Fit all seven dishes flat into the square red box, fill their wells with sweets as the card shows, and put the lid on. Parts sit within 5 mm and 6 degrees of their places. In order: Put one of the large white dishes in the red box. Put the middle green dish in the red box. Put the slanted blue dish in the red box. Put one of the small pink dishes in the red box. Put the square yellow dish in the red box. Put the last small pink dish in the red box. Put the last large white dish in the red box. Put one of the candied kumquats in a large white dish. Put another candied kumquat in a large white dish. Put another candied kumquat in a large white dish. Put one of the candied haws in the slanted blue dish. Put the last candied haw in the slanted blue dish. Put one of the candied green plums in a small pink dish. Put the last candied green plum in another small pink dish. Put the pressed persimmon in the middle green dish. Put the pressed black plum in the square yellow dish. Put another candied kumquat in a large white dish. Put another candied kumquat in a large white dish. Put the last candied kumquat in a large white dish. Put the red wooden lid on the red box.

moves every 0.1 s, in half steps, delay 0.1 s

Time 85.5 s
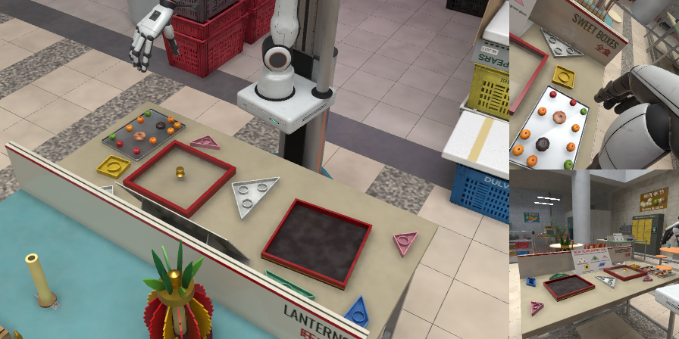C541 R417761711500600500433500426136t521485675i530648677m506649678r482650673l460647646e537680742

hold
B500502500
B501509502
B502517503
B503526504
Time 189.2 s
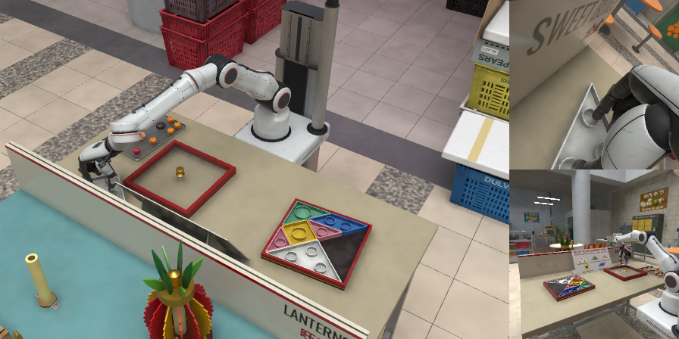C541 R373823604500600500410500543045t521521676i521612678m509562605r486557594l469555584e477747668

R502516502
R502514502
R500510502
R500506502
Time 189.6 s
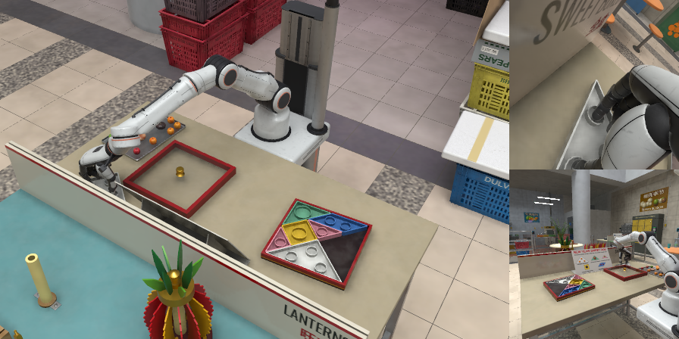C541 R373827604500600500410500543045t521521676i521612678m509562605r486557594l469555584e477747667

Ri501501500
R502504502
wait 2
Rt500506500i500495500
hold
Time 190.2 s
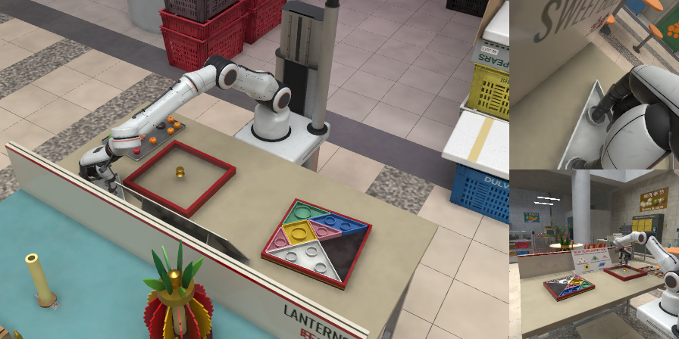C541 R373828604499600500410500543045t521521676i521611678m509562605r486557594l469555584e477747667

hold
Rt500499500i500495500
Rt500499500
Ri500495500
Ri500495500
Ri500495500
Ri500495500
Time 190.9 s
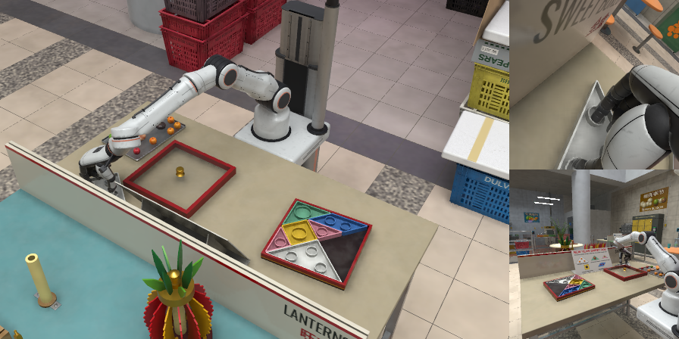C541 R373828604499600500410499543041t521521677i521605678m509561605r486557594l469555584e477747667

Rt500503500i500498500
Rt501509499i501493499m500500499r500500499l501500499
Rt501514499i502488498m500500495r500500496l501501496
Rt501517498i502484497r500500496
Rm500500495r500500496l501501496
Rt501516498i502484497m500500496r500500496l501501497
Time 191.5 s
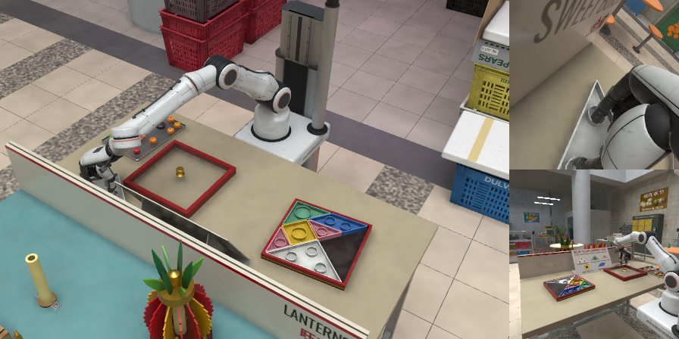C541 R373828604499600500410499543038t521524677i521604678m509562600r486557590l470556581e477747667

Rm500500496r500500496l501501497
Rm500500496r500501496l500501497
Rm500500496r500501496l500501497
R502500502m500500496r499501496l500501497
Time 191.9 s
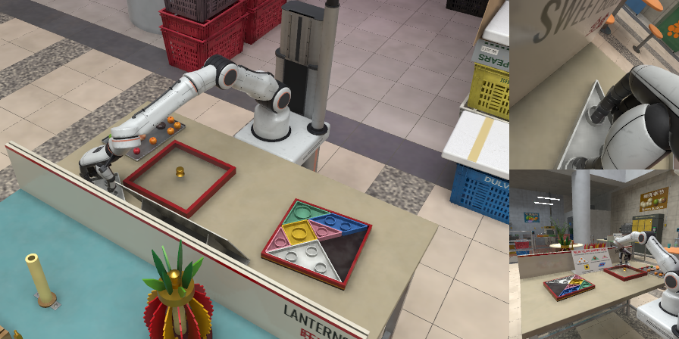C541 R373828604499600500410500543038t521524677i522604678m509562595r486558585l470558576e477747667

R502492502m500501496r499501497l500501497
R502480502
R502462500i501484497m500502498r500502498l500501498
R500450500
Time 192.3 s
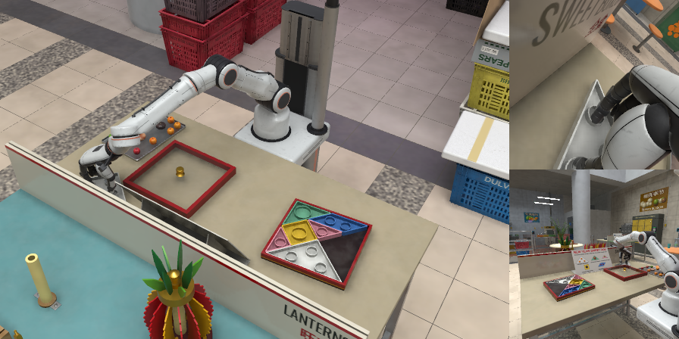C541 R373825604500600500410500543038t521524677i522604678m509563590r486558581l469559573e477747667

R502450502
R500462502m500500499r499502499
R502480502
hold
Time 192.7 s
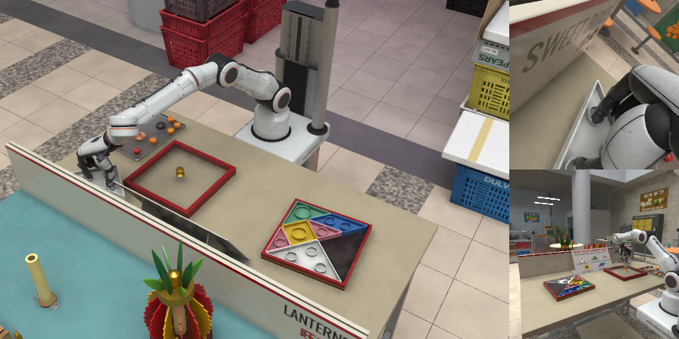C541 R373817604500600500410500543039t521524677i521604678m509564589r486561579l469560572e478746668

hold
R500484502
R504470502
R518464500500496500500
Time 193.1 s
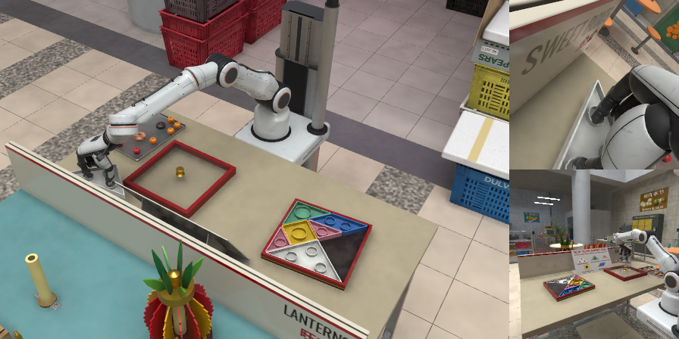C541 R373815604500600500410500543039t521524677i521604678m509564589r485561579l469560572e478746668

R536472497502490500500
R566482495502482500500
R592490493500474498500
R612492488500468498500
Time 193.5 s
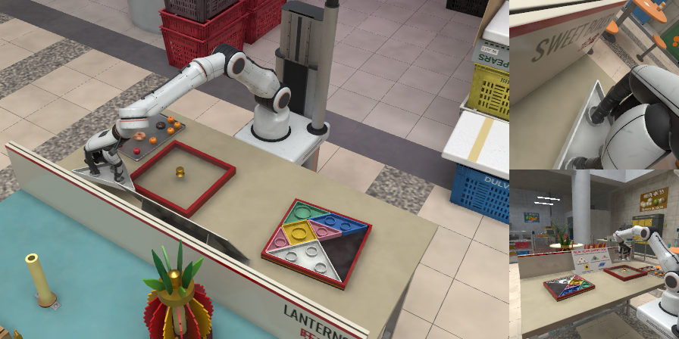C541 R384810603500600501406500533039t521524677i521604678m509564589r485561579l469560572e484739672

R624494486500464498500
R628494482502464498500
R628494482502466498500
R624494480502466498500
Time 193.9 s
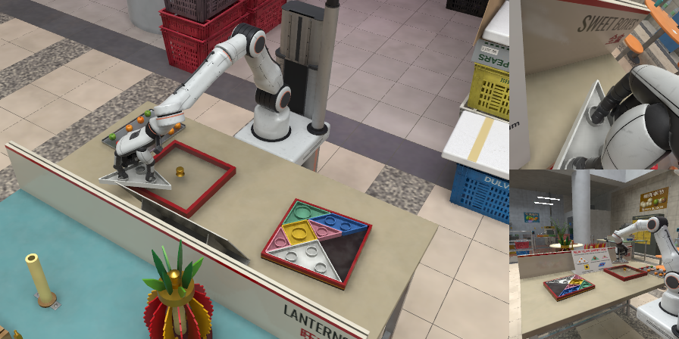C541 R410809599500600501400500507039t521524677i521604678m509564589r485561579l469560572e501725682

R626496476500466498500
R626496474500466496500
R626496472502468496500
R622496470502470496500
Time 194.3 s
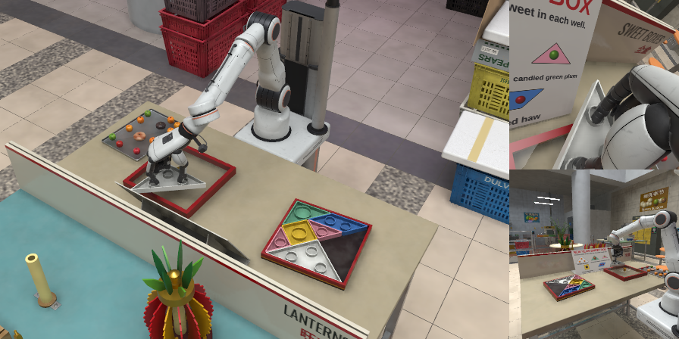C541 R437809594499600502402499482039t521524677i521604678m509564589r485561579l469560572e513718692

R622496470500470496500
R622496468500470496500
R621496466500470498500
R623496464502470498500
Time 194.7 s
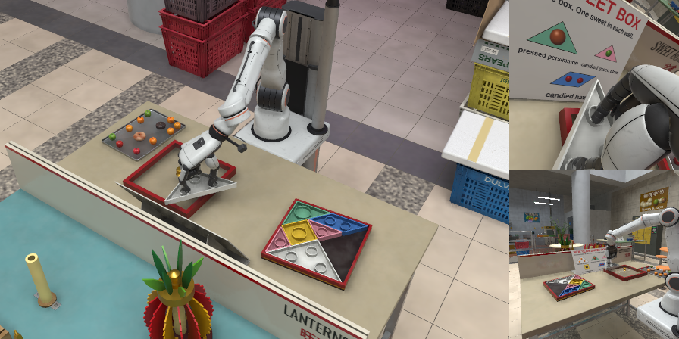C541 R464809588499600503408500460039t521524677i521604678m509564589r485561579l469560572e520716699

R621496464502472496500
R619496462500472496500
R619498460500474496500
R621498460500474496500
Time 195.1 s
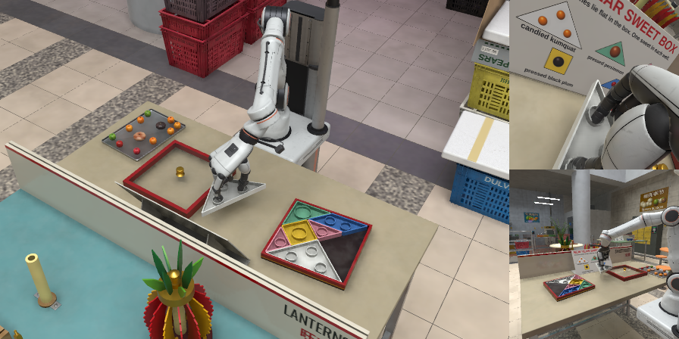C541 R491809580498600504419500441039t521524677i521604678m509564589r485561579l469560572e524715700

R619498458500476498500
R621498458500476498500
R621498458500478496500
R619498458500478496500
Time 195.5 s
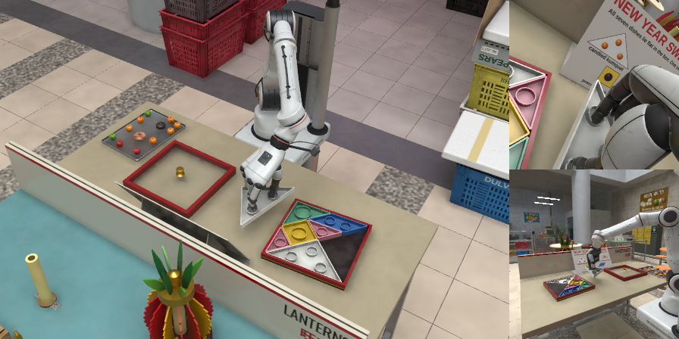C541 R517809571496600504431500428039t521524677i521604678m509564589r485561579l469560572e528716696

R621498458500478498500
R617500458500480498500
R617500458500482496500
R619500458500484496500
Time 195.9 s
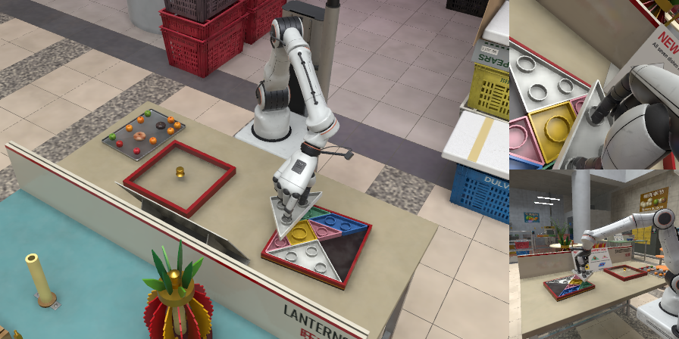C541 R544810562496600504443501418039t521524677i521604678m509564589r485561579l469560572e534719688

R617504460498484498500
R611524462498484498500
R596542469500488498500
R570516477500492498500
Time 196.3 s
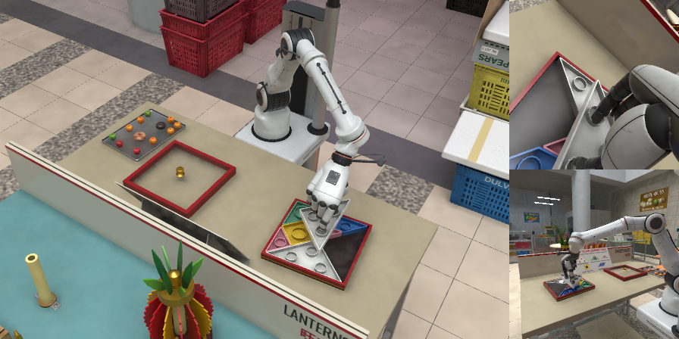C541 R569814554495600504453502412039t521524677i521604678m509564589r485561579l469560572e542724677

R544482485498494498500
R518496494
R504534500
R498534502
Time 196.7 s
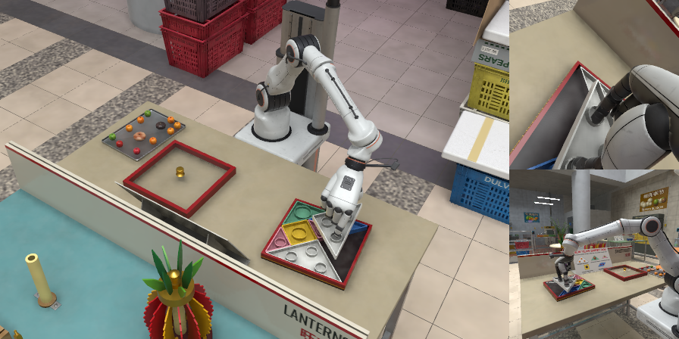C541 R577816551495600504456502410039t521524677i521604678m509564589r485561579l469560572e547728673

R498510502
Rt500517497
hold
hold
hold
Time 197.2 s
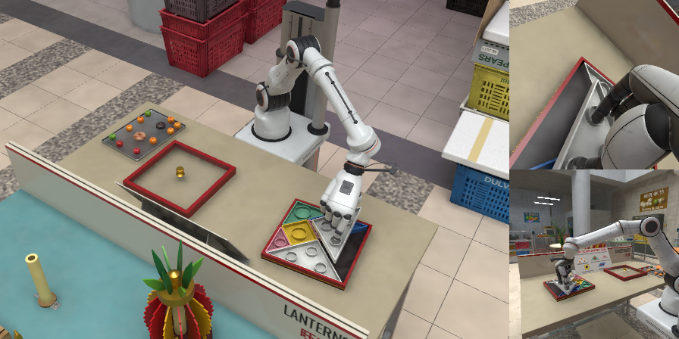C541 R577819551496600504456502410038t521524677i521604678m509564589r485561579l469560572e547729672

R498498502
R496498502
hold
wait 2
R502496494
